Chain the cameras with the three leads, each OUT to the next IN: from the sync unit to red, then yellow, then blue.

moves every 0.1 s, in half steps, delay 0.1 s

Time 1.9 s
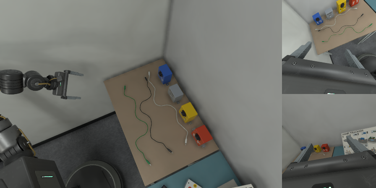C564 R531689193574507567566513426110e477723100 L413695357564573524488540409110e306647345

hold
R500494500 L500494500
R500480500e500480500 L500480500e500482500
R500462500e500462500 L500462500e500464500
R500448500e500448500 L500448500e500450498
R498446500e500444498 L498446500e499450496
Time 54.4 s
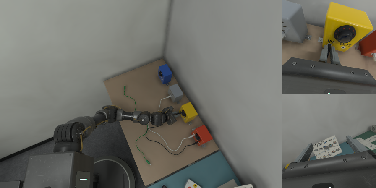C564 R528674124598507520519513403110e436708071 L557791351576555534540500409011e438764343

hold
hold
L505500505
L498500501
hold
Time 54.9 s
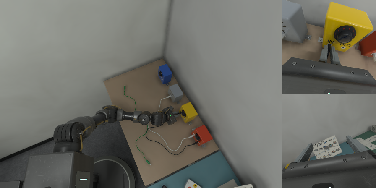C564 R529674124598507520519513403110e436708071 L557791351576555534541500409011e438764343

L498498500
hold
hold
hold
L498498500500500500517
hold
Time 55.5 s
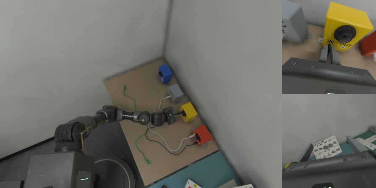C564 R529674124598507520519513403110e436708071 L557791351576555534541500409011e437764343

hold
hold
hold
L500502500
hold
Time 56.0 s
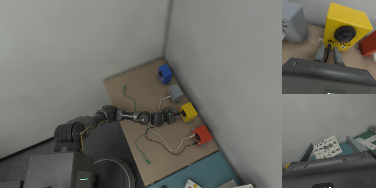C564 R529674124598507520519513403110e436708071 L556791351576555534541500409028e437764343

hold
hold
L482478491e484504500
L464458481
L441444463500506500500
L430446450500512500500
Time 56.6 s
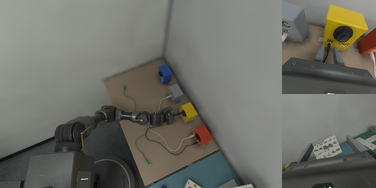C564 R529674125598507520519513403110e436708071 L553788350576555534541500409028e434764343

L425460436500524502500
L429474427500534502500
L430484423501540502500
L431488421501542502500
L431490421501542504500e455472540
